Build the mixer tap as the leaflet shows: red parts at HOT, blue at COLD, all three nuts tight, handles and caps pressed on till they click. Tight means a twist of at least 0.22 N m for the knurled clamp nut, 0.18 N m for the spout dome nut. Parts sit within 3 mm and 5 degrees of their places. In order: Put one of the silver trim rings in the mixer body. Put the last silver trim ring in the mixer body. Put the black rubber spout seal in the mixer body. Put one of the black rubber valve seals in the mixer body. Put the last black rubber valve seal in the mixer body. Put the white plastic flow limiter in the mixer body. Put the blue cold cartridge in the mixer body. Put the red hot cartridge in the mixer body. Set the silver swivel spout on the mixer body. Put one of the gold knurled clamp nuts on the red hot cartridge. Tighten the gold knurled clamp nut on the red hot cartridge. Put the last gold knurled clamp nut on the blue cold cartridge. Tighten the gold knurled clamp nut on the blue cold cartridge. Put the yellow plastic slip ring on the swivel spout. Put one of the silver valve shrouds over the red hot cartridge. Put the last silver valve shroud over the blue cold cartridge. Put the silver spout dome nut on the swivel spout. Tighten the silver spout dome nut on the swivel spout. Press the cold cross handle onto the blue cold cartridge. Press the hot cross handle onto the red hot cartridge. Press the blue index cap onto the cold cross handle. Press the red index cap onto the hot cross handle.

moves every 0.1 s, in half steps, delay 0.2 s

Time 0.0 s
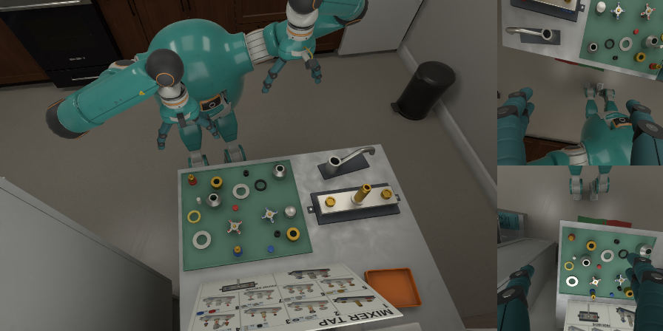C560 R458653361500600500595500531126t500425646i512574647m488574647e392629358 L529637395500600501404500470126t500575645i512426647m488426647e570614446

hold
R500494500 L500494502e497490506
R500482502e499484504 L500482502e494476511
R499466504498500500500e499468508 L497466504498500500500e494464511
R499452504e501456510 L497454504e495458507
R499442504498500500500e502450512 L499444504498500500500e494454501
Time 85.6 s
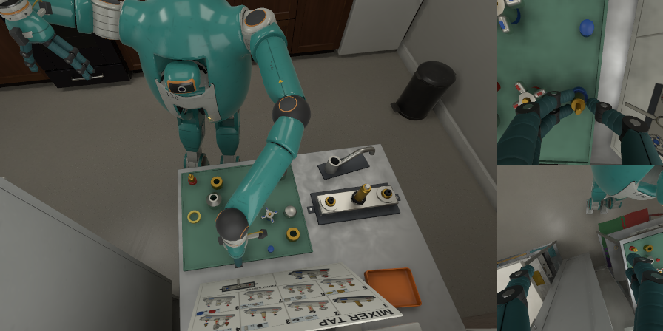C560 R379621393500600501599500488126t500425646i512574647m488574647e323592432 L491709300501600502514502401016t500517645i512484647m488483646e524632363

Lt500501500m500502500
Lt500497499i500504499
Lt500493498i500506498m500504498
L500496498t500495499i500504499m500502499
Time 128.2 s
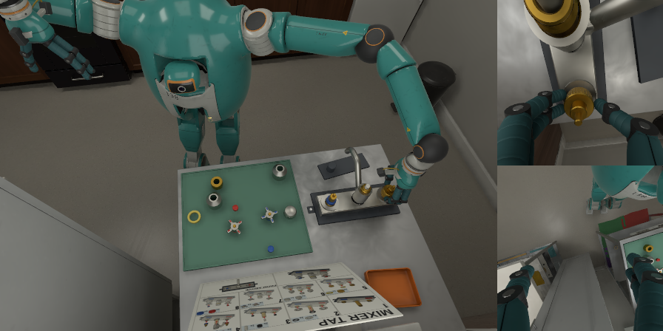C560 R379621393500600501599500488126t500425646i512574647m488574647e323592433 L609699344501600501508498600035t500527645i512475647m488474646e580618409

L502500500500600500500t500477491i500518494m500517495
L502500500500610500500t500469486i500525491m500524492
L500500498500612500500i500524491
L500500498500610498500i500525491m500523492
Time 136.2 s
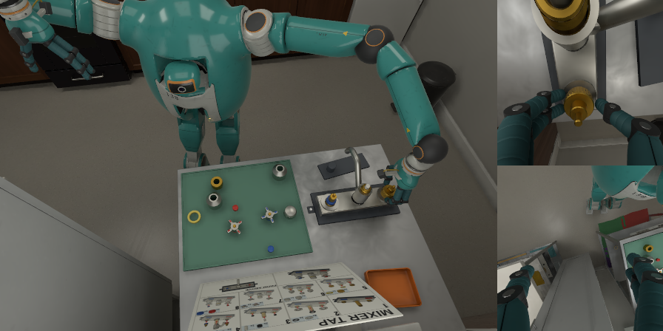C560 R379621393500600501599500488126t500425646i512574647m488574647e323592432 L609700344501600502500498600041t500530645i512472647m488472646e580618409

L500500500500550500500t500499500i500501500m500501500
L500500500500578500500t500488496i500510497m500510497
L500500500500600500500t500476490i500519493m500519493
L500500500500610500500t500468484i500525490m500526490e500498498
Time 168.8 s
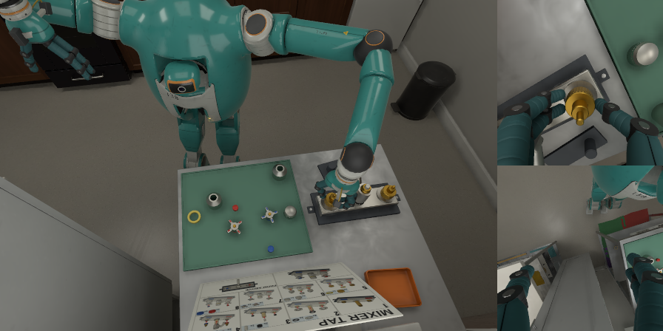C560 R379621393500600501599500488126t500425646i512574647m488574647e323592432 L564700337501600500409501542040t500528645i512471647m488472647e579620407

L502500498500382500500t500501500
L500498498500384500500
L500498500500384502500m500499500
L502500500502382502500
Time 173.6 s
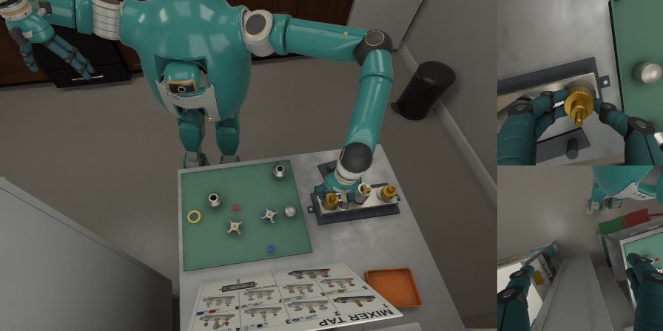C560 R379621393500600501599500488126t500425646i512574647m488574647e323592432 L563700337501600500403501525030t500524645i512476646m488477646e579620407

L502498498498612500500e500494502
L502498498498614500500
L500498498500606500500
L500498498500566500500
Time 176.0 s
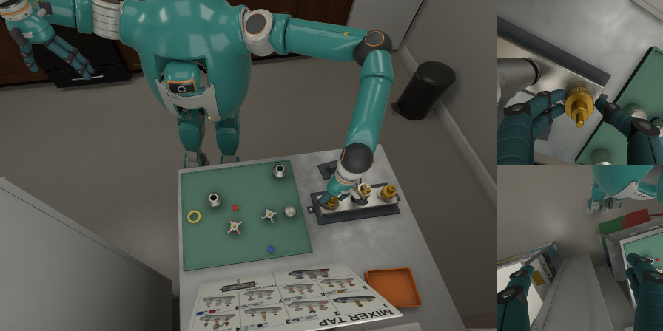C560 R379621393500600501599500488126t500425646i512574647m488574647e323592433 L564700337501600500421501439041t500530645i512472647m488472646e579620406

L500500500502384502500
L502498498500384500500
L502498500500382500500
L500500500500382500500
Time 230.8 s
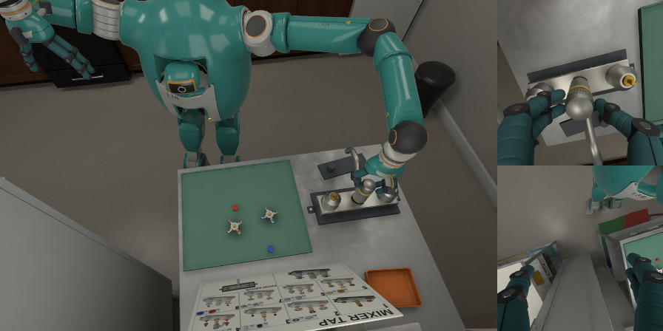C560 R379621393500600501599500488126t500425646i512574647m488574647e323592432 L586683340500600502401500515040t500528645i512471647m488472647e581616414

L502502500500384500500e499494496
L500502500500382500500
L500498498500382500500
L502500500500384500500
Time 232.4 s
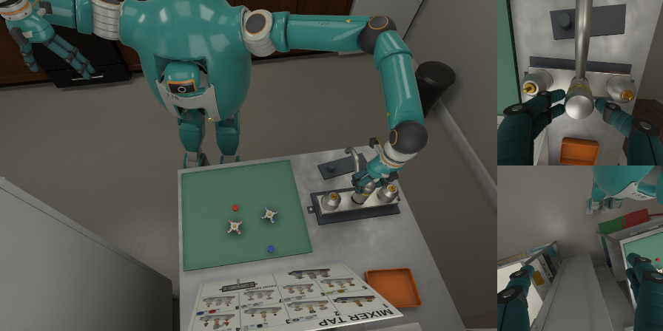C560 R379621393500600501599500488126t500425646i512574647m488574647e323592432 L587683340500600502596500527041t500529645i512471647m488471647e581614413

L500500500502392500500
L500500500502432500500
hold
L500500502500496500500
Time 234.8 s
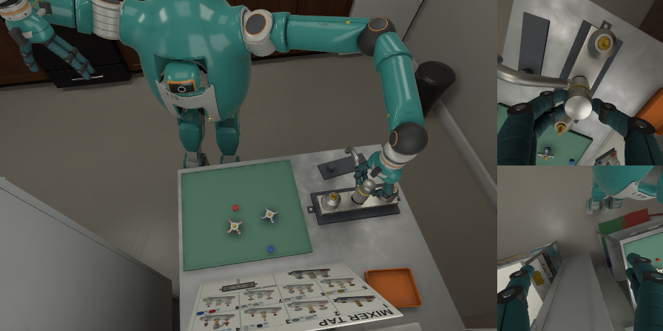C560 R379621393500600501599500488126t500425646i512574647m488574647e323592433 L586683340500600502542502409030t500523644i512476646m488476646e581615413

L502500500498612500500
L502500500500614500500
L502500500500612500500
L502500500498614500500
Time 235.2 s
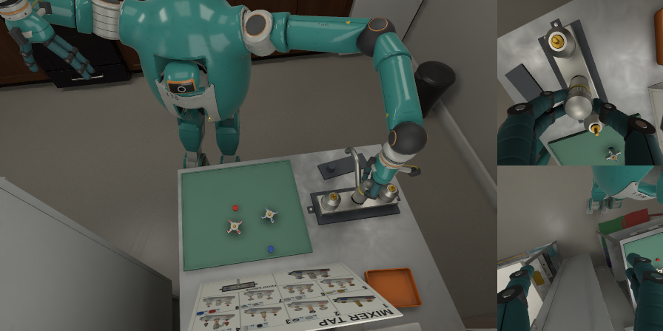C560 R379621393500600501599500488126t500425646i512574647m488574647e323592433 L586683340500600502461502408030t500523645i512476646m488476646e581616413

L502498500498614500500
L504500499498612500500e500496500
L504500499500612502500
L502498498500612502500
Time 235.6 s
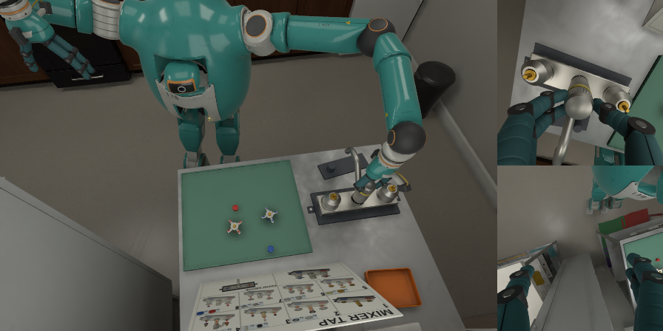C560 R379621393500600501599500488126t500425646i512574647m488574647e323592432 L586683341501600502405501467030t500524645i512476646m488477646e581617413

L502500498498612502500
L502500498498612500500
L502500498498614500500
L502500498500612502500
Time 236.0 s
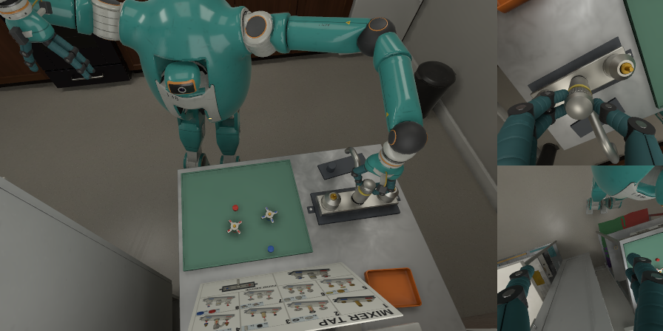C560 R379621393500600501599500488126t500425646i512574647m488574647e323592432 L586683341500600502408499538030t500524645i512476646m488477646e582616414

L502500498500606502500
L500500498500568500500
hold
L500500498500504500500
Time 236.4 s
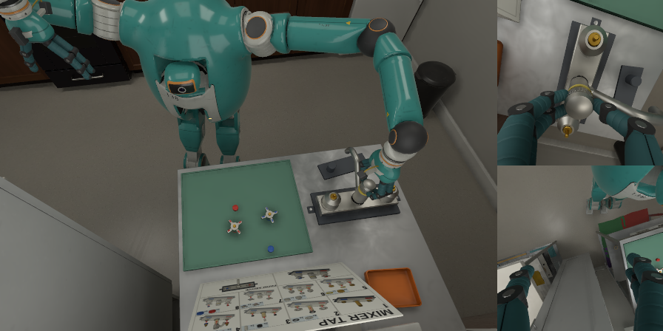C560 R379621393500600501599500488126t500425646i512574647m488574647e323592432 L586683341500600502464498593030t500524645i512476646m488477646e582617414

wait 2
Lt500477491i500519494m500518494
L500498498500496500500t500492498i500507499m500506499
L500498498500490500500t500501500i500499500m500499500
L500500498500476500500t500502500i500498500m500498500
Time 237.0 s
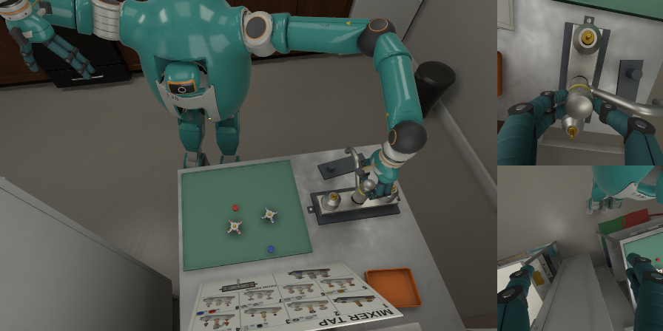C560 R379621393500600501599500488126t500425646i512574647m488574647e323592432 L586683341500600502476498597030t500524645i512476646m488477646e582617414

L498500498500440500500t500502500i500497500m500497500
L498500498500404500500t500502500i500497500m500497500e498494500
L498500498500388500500
L500500500500382500500t500501499
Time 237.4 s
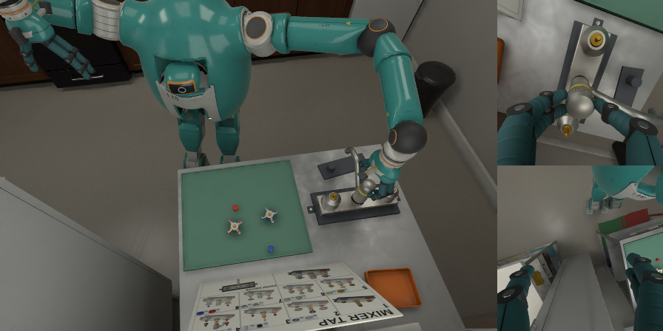C560 R379621393500600501599500488126t500425646i512574647m488574647e323592432 L586683341500600502462499593035t500527645i512475647m488475646e582617414

L500504500502384500500
L500500498500384500500i500499500m500499500
L500498498500382500500t500501501
L500500500500382500500m500499500
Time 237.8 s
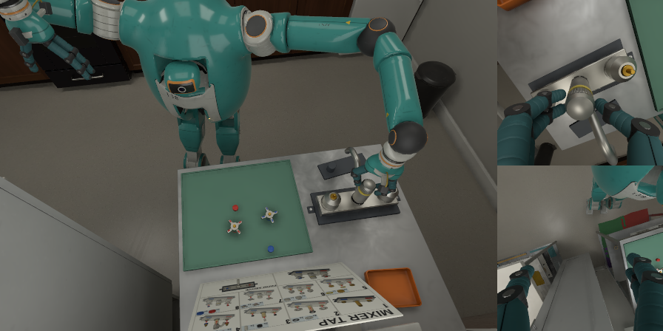C560 R379621393500600501599500488126t500425646i512574647m488574647e323592432 L586683340500600502403500525039t500529645i512472647m488473647e581616414

L500500500502382500500m500499500
L500500500502384500500
L500500498500384500500m500499500e498492500
L500500500500382498500
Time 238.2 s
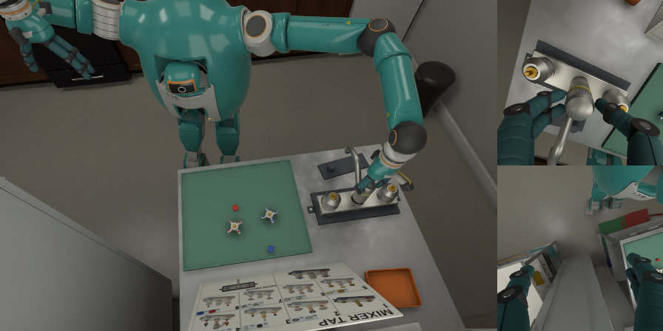C560 R379621393500600501599500488126t500425646i512574647m488574647e323592432 L586683340500600502419501442041t500530646i512472647m488472647e581616413

L500498500502384500500
L502502500502382500500
L502502498500384500500
L500500500500384500500
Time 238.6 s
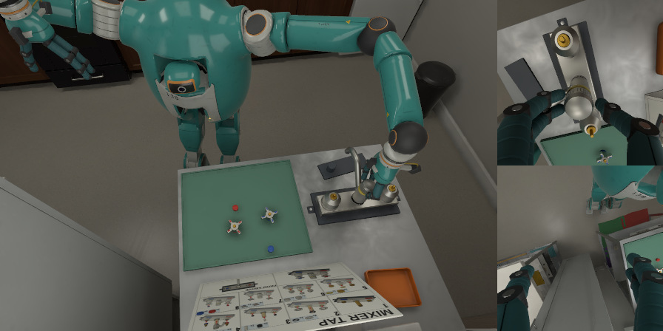C560 R379621393500600501599500488126t500425646i512574647m488574647e323592432 L586683340500600502492502400042t500530646i512471647m488471647e581616413

L500498502500382500500
L500500502502382500500
L502500500502382500500
L502500500502382500500
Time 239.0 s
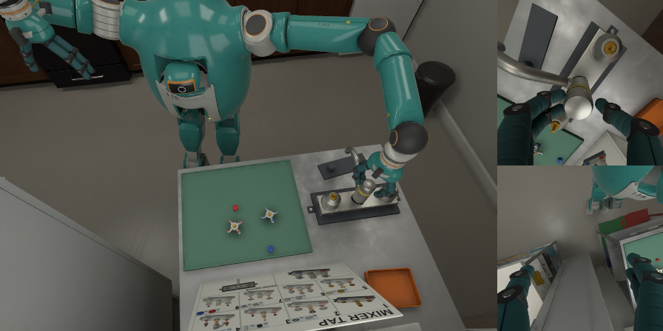C560 R379621393500600501599500488126t500425646i512574647m488574647e323592432 L587683340500600501571501429042t500530646i512471647m488471647e581616413

L500500502500382498500
L500500502500384498500e498490498
L500500502500384500500
L500500500500384500500
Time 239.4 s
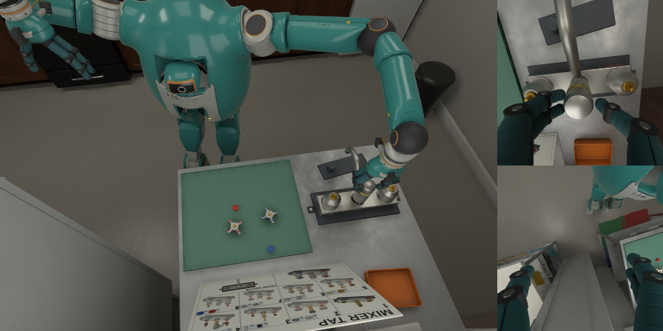C560 R379621393500600501599500488126t500425646i512574647m488574647e323592432 L587683340500600502600500509042t500530646i512471647m488471647e581616413

L500500502502382500500
L500500500500390500500
L500500500500430500500
hold
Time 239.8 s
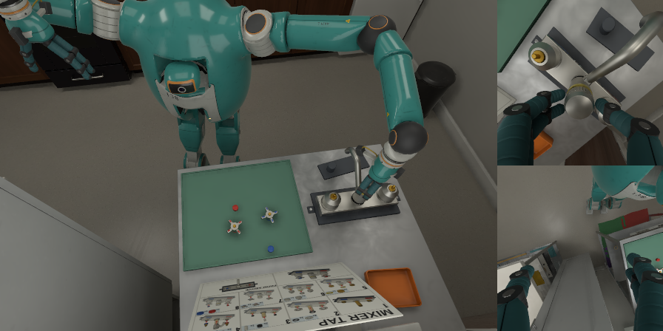C560 R379621393500600501599500488126t500425646i512574647m488574647e323592432 L587683340501600502567498574042t500530646i512471647m488471647e581615413

L498500500500496500500
hold
hold
L500498500500506500500t500495500i500505500m500504500
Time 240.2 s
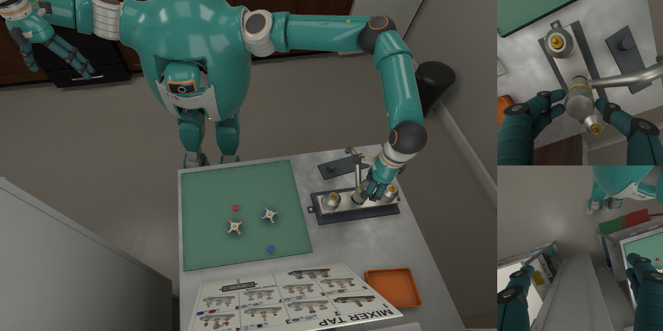C560 R379621393500600501599500488126t500425646i512574647m488574647e323592432 L586683341500600502530498595042t500530646i512471647m488471647e581615413

L500500500500514500500t500492500i500507500m500508500
L502500500500532500500t500491498i500507499m500506499
L502500500500552500500t500482493i500514496m500513496
L502500498500578502500t500472486i500522491m500520492
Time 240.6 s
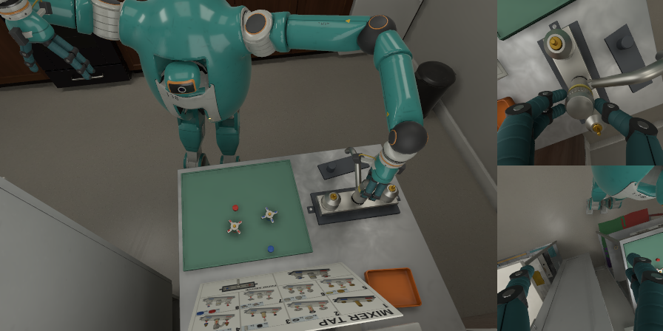C560 R379621393500600501599500488126t500425646i512574647m488574647e323592432 L586683341501600502535498594036t500527646i512474647m488474647e581615413

L500500498500600502500t500471486i500524490m500522492
L500498498498610500500t500470486i500526490m500523492
L500498498498614500500
L500498498500614500500
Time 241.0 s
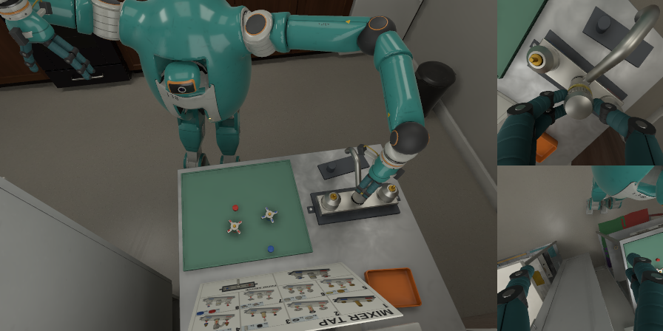C560 R379621393500600501599500488126t500425646i512574647m488574647e323592432 L587683341500600502579499562030t500524644i512476646m488477646e581615413

L500498500500612500500
L500498500498612500500
L500498500498612500500
L500498500500614500500e498496500
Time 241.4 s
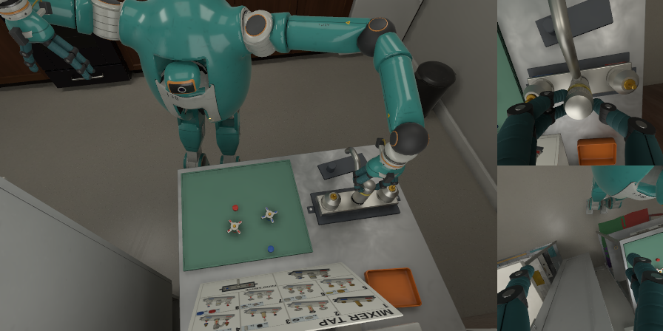C560 R379621393500600501599500488126t500425646i512574647m488574647e323592432 L587683340500600502598501482030t500523644i512476646m488477646e581616413

L500498500500614500500
L500498500498614500500
L502498500498614500500
L502498500498612500500
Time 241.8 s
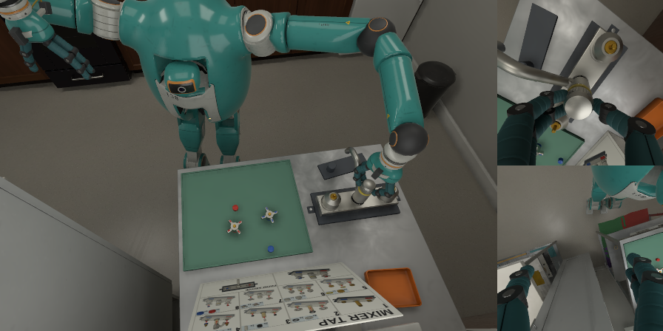C560 R379621393500600501599500488126t500425646i512574647m488574647e323592432 L586683340500600502562502421030t500523644i512476646m488477646e581616413

L502498500498614500500
L502498500498614500500
L502498498498612500500
L502498498498612500500
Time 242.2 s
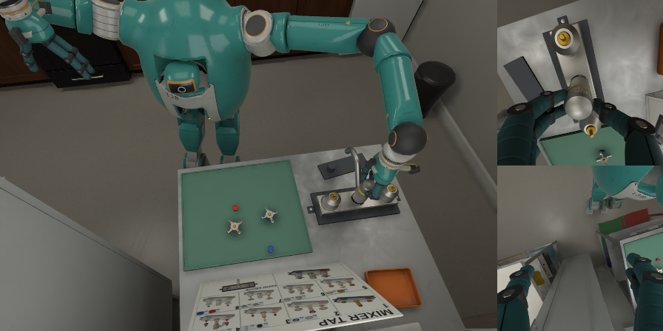C560 R379621393500600501599500488126t500425646i512574647m488574647e323592432 L586684340500600502482502402030t500523644i512476646m488477646e581616413

L504498499498614500500e498492498
L504498499498614500500
L502498498498612500500
L502498498498614502500
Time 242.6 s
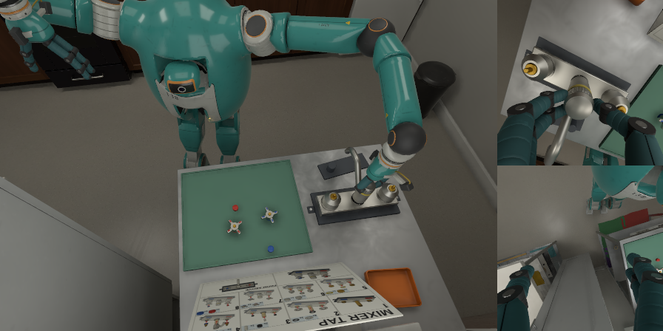C560 R379621393500600501599500488126t500425646i512574647m488574647e323592432 L586684341500600502410501457030t500524644i512476646m488477646e581616413

L502498498498614502500
L503498496498614502500
L503498496500614500500
L503498496500614500500
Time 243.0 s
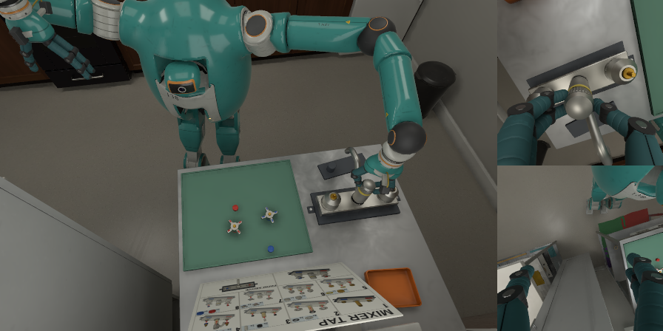C560 R379621393500600501599500488126t500425646i512574647m488574647e323592432 L586684341500600502408500538030t500524645i512476646m488477646e581616414

L501498496498606502500
L500498498498566502500
L500498498500524500500
hold
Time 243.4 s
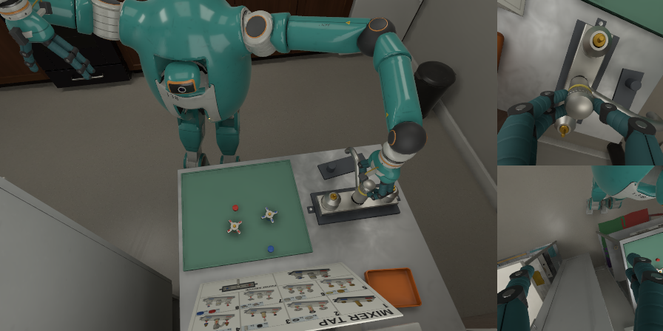C560 R379621393500600501599500488126t500425646i512574647m488574647e323592432 L586684341500600502465499594030t500524645i512476646m488478646e582616414

hold
Lt500484495i500513496m500512497
L498498498500496500500t500499500i500501500m500501500
L498498498500490500500t500501500i500499500m500499500
L498500498500478500500t500502500i500497500m500497500
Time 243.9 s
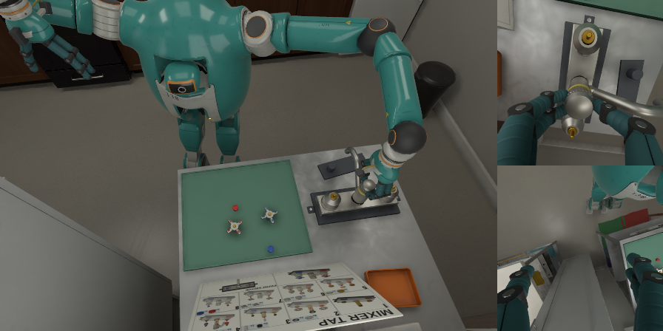C560 R379621393500600501599500488126t500425646i512574647m488574647e323592432 L586684341500600502476498597030t500524645i512476646m488477646e582616414

L498500498500442500500t500502500i500497500m500497500
L498500498500404500500t500501499
L500500500500386500500
L500500500500384500500i500499500
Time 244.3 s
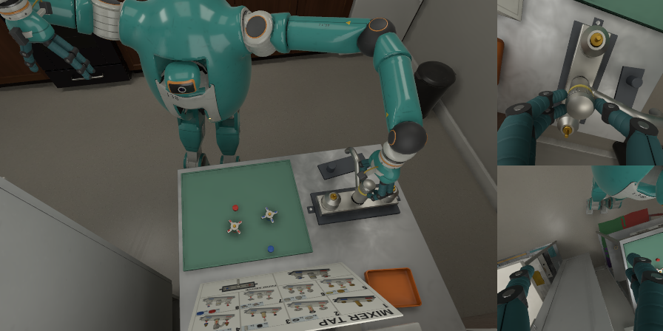C560 R379621393500600501599500488126t500425646i512574647m488574647e323592432 L586684341501600502463499593036t500528645i512474647m488475646e582617414

L500500500502384500500
L500500500502382500500e497492495
L500500498500382500500
L500498498500384500500m500499500
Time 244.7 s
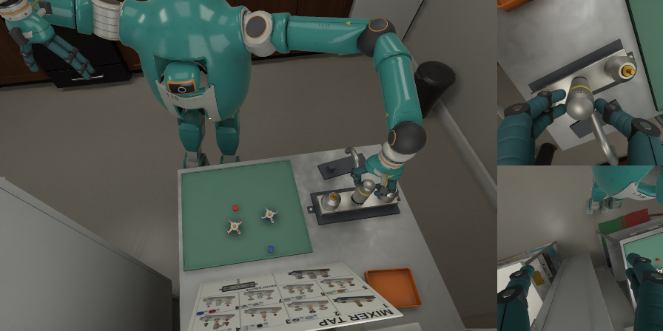C560 R379621393500600501599500488126t500425646i512574647m488574647e323592432 L586683340500600502403500525038t500529644i512472647m488474646e582617413

L500504500502384500500t500501501i500499500m500498500
L500500498500382500500
L500500500500382498500
L500500500500384498500m500499500
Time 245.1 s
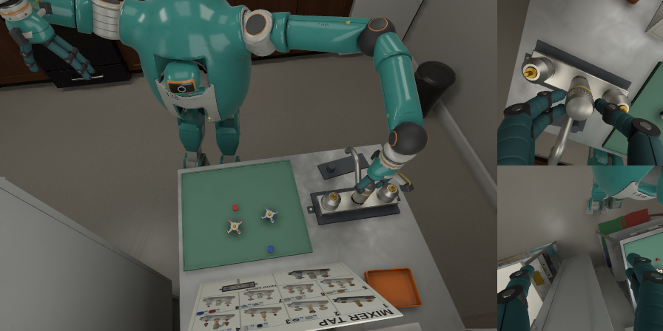C560 R379621393500600501599500488126t500425646i512574647m488574647e323592432 L586684340500600502418501442039t500529645i512472647m488473646e581616413

L502500500500384500500
L502500500500384500500
L502500500502382500500t500501500
L500500500502382500500
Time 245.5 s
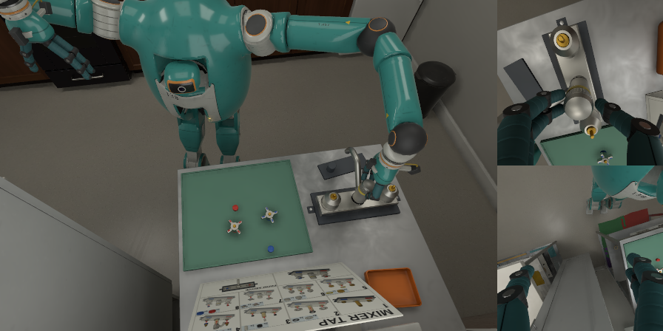C560 R379621393500600501599500488126t500425646i512574647m488574647e323592432 L586684340500600501491501400041t500530645i512471647m488472646e581616413

L500500500500384500500
L500500500500382500500
L502500502500382500500
L502500502502382500500e498492500
